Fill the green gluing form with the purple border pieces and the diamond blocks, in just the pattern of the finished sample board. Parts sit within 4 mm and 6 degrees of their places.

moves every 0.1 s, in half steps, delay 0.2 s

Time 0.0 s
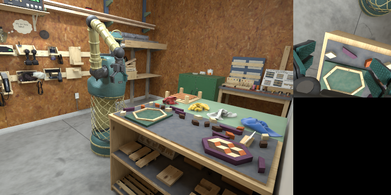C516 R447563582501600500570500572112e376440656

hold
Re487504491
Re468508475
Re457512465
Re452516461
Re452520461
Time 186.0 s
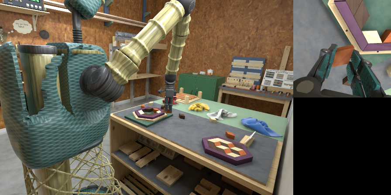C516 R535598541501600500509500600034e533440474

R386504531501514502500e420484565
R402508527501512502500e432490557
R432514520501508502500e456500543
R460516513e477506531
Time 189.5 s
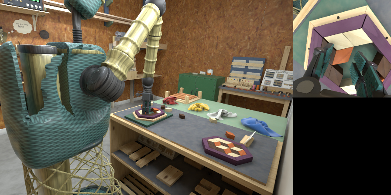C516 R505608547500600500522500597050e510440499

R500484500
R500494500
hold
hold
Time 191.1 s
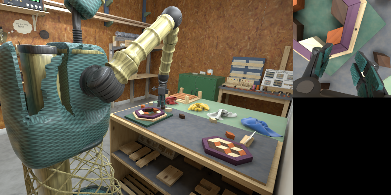C516 R541603579499600499529501596054e536459499

R545516543501502497500e515540522
R524520522
R508512507
R501502502
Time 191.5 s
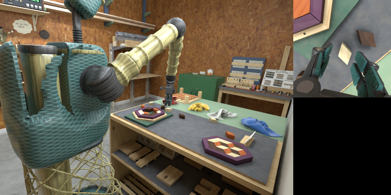C516 R554607590499600499531501595054e540468503

R496498502
hold
hold
R502500499
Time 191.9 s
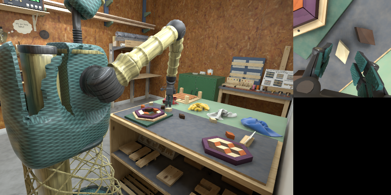C516 R555608591500600500531500595054e540469504

R502506499
R502516499
R502526499500500500492
R502530499
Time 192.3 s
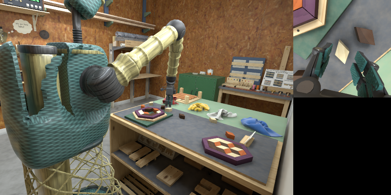C516 R555609591500600500531500595054e540469504

R502526499
R500518500
R498508501
hold
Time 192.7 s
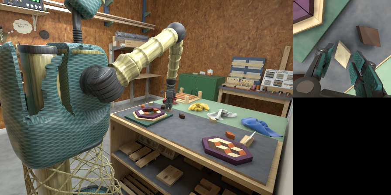C516 R556614591500600500531500595046e541473506

hold
R500500500500500500482
hold
hold
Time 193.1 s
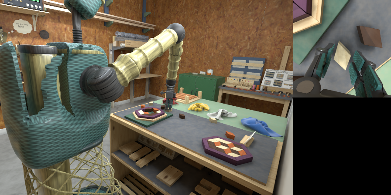C516 R555615591500600500531500595046e541473507

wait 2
R500498500500500500493
R499488498500500500504
R499468498
R500450500e499474479
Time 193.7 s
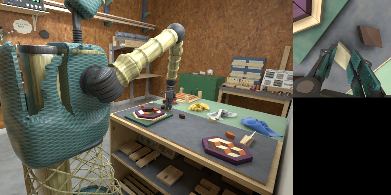C516 R556615591500600500531500595034e541472506

R498442501e499470474
R499454498
R500476500
hold
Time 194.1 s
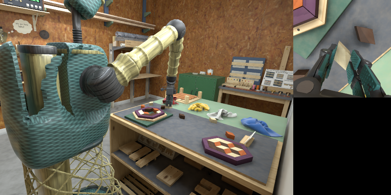C516 R555605591500600500531500595034e540466502

hold
hold
R494488496500496500500
R484480490500490500500
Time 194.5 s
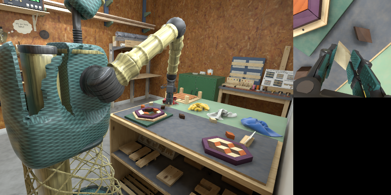C516 R555603591500600500531500595034e540466502

R457476476500478500500
R432478464500466500500e491464471
R412486451500450500500e493464468
R405494446498438501500e494468470
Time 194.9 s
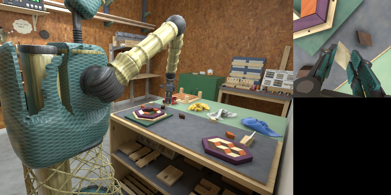C516 R547599586500600500516500599034e538460497

R400500444498432501500e496474473
R401502446499430503500e499482476
R400500444499430503500e497482479
R400500444498434501500e495484485
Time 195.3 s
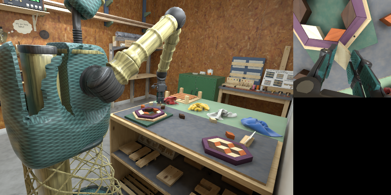C516 R528598576501600500473500596034e536454492

R407504449498444501500e491486495
R419508457498458501500e487490504
R446514471498474501500
R470516483498486501500
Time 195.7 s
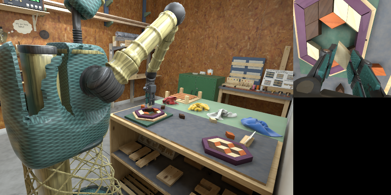C516 R505599564501600500431500573034e533450491

R488510494499494503500
hold
hold
R498498501
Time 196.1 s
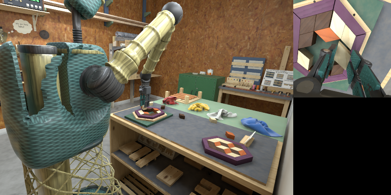C516 R501601561500600500426500568034e533450492

hold
R498500501
R500502500
R499506503502498499500
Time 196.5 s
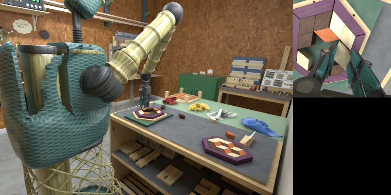C516 R501601562500600500427500568034e532450492

R499512503
R498520501
R500518500
hold
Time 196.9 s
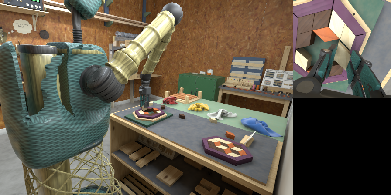C516 R501603562500600500426500567034e532451494

hold
hold
R500510500
R498520501
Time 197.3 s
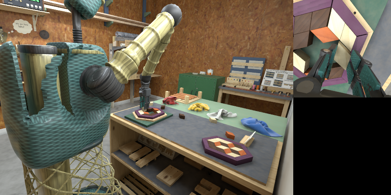C516 R501605562500600500426500567034e531452495

R496518502
R492510502
R494504501
R496502502
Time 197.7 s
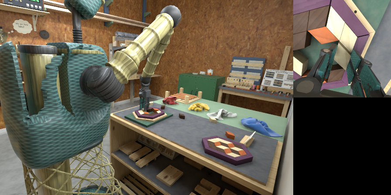C516 R501608562500600500426500567034e530453498

hold
R499502503
hold
R498500501500500500516
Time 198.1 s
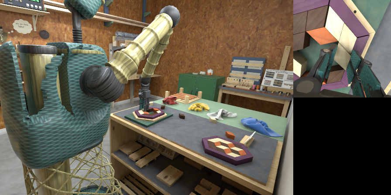C516 R500609562500600500426500567034e530453498

hold
hold
R502500499
R502498499
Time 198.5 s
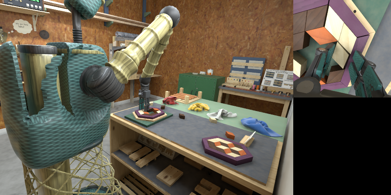C516 R500609562500600500426500567050e530453499

R500488500e512500488
R498480501e511496481
R500484500e506496488
Re502498495
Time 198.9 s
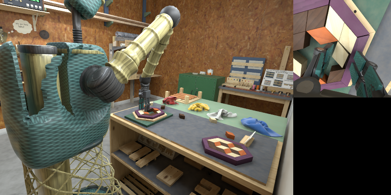C516 R500607562500600500426500567050e531453496

hold
hold
R510494497500504500504
R525490497500508500500
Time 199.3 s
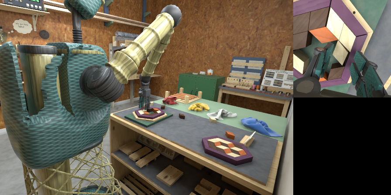C516 R501606562500600500426500567050e531452496

R554492496500520500500
R581494494500532500500
R603496493500546500500e536504460
R613498490500558500500
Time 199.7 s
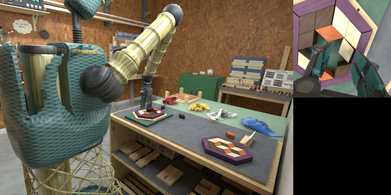C516 R509604561500600500434500575054e535452490

R616500491500566500500
R616498491500568500500e518502473
R613498490501570497500e518504478
R615498489501570497500
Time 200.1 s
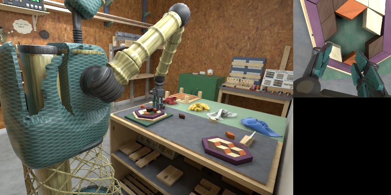C516 R533604559499600500473500596054e542453483

R616500491499568498500
R616500491499564498500
R606504493499552498500e522520491
R590510494501540497500
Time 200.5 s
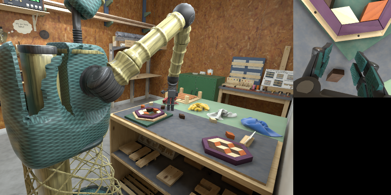C516 R559604557499600500524500597054e546455479

R564516494501526497500
R534516497500512500500
R511510499500504500500
hold
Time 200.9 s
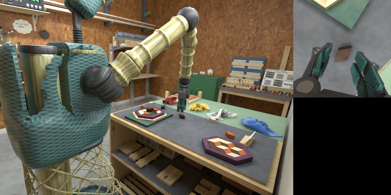C516 R576607555500600500549500587054e551460478

hold
hold
hold
hold
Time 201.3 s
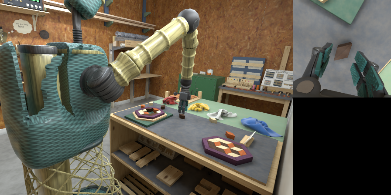C516 R577608555499600500550500587054e551460479

R498500501
hold
R497498504
R498498501
R500500500
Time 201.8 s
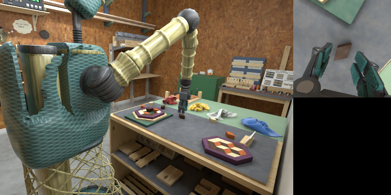C516 R577608555500600500550500587054e551460479

R500502500
R500510500
R502520499500498500492
R502530499
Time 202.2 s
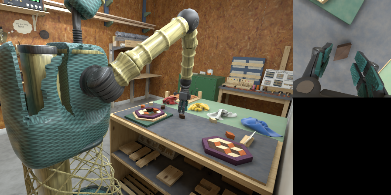C516 R577608555500600500550500587054e551461480

R502530499
R500524500e506514508
R500512500e504508503
R499504498e503502501
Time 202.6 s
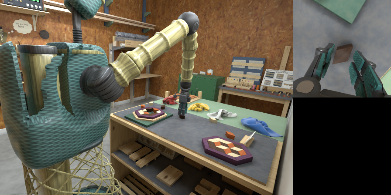C516 R577615555499600500549500587046e552464482

hold
hold
R500500500499500498482
hold
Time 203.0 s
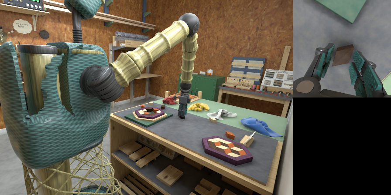C516 R577615555500600500549500587046e553464482

R498500501500500500500
hold
R500496500
R500480500500500500493
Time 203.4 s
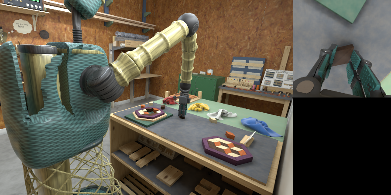C516 R577615555500600500549500587034e552464483

R500460500500500500504
R500446500e493472472
R497446499e493474472
R500466500
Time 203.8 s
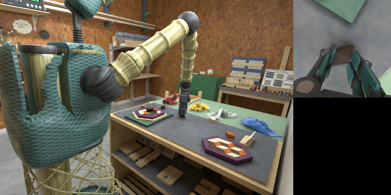C516 R577608555500600500549500587034e551460479

hold
hold
hold
hold
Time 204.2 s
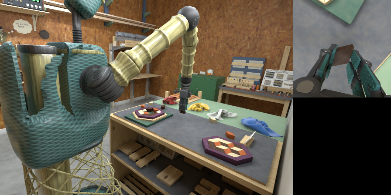C516 R577604555500600500549500587034e550458477

hold
hold
R492490502500494500500
R480478501500486500500
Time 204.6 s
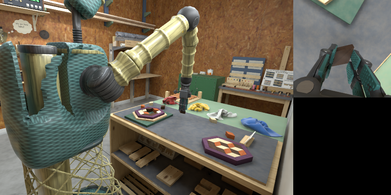C516 R577604555500600500549500587034e550458477

R453474503500472500500
R426480507500456500500e487482491
R410490510500440500500e489488496
R403494511498430501500e495494498
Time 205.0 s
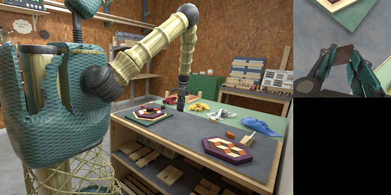C516 R565599556500600500524500597034e548454475

R403498511498424501500
R407500509501424502500
R405500510501424502500e504506505
R402502509499426503500e504510509
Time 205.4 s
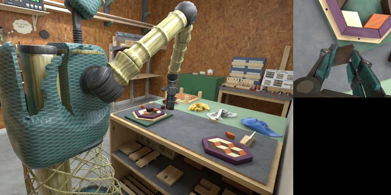C516 R547599558501600500475500597034e546453476

R405506510499434503500e498508519
R414508510500446500500e492508526
R439512507500466500500e493508523
R465516501499482503500
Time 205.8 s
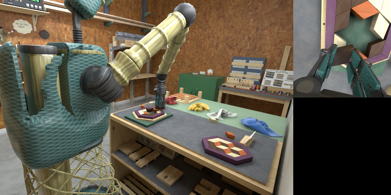C516 R527600561501600500432500573034e545454480

R487510502
R496502502
R498498501502500499500
hold
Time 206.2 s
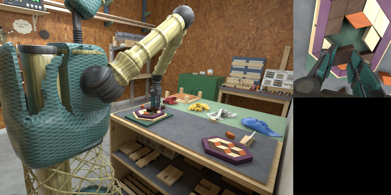C516 R522602561499600500426500567034e545456482

R500500500
hold
hold
R502502499
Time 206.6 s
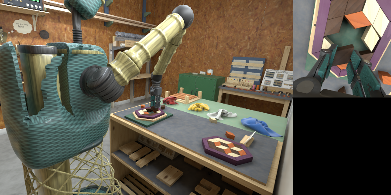C516 R522602561500600500426500567034e544455483

R504504500
R504512500
R500520500
R498524501
R501524502
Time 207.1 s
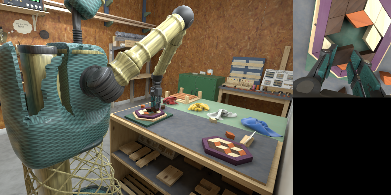C516 R523604561500600500426500567034e545457484

R508518503
R514512502
R510504502
hold
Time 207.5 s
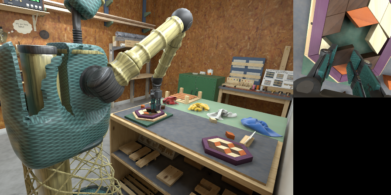C516 R524608561500600500426500567034e545459486

R500500500
R497500499
hold
R498500501500500500516
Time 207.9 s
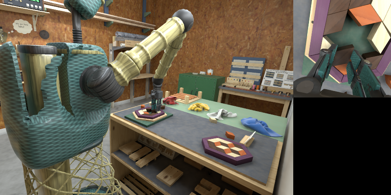C516 R524609561500600500426500567034e545459486

hold
hold
hold
hold
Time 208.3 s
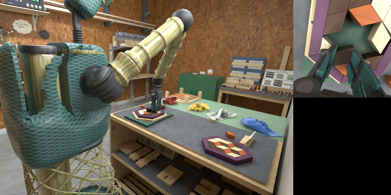C516 R524609561500600500426500567034e545459487

hold
hold
hold
R499498498
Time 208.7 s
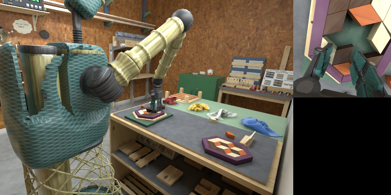C516 R524609561500600500426500567050e545459487

R499488498e505498491
R500480500e505494487
R500484500e500494491
Re499498498
hold
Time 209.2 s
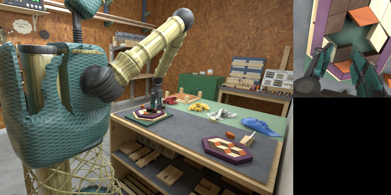C516 R524606561500600500426500567050e545458485

hold
hold
hold
R499494512500498500504
R496488529500496500500
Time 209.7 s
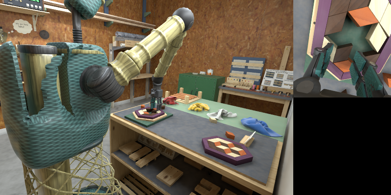C516 R524606561500600500426500567050e545458485

R493488559500488500500
R491492591500478500500e504540545
R489498614500470500500e505556560
R489500625500464500500e500564569
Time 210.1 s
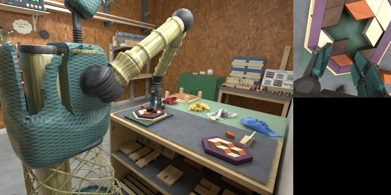C516 R523604570500600500422500562054e546462490

R488500628500458500500e495568571
R487500629500456500500e489570574
R487500629503458501500e481570576
R487502629503460501500e474572575
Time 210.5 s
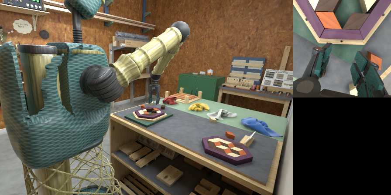C516 R521604597500600499407500538054e545477506

R487506620502466499500e469572573
R488510604502472499500
R492516571502482499500
R495518540504492498500
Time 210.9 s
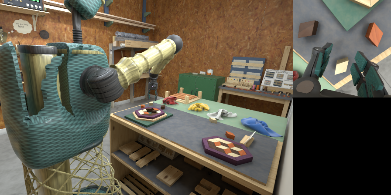C516 R519605624499600499401500511054e538492522

R499510516504496498500
R500502504
hold
hold
